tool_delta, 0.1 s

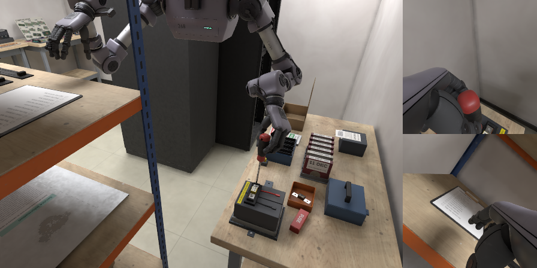R -407 212 833, -11 97 -23, -33 -26 -91, 96, tips 15 -12 123, 26 105 124, 5 106 125, -16 106 122, -40 102 103. L 205 466 686, -41 89 -22, -48 0 88, 24, tips 14 -27 124, 22 -66 125, 5 -66 125, -12 -43 56, -28 -41 51. Base. Camera 755, 0 52 85, 100 0 0

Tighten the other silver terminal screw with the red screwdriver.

R500500500 L501502500522499457485t504464485i499519494m500518492r500500500l500500500 B500500500
